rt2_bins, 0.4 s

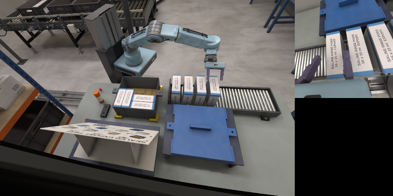R 732 -139 201, 29 -77 -57, -93 -36 2, 61. Base. Camera 773 -769 813, -38 46 -80, 85 51 -12

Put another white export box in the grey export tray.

0 130 130 128 128 128 128 38 128 128 128
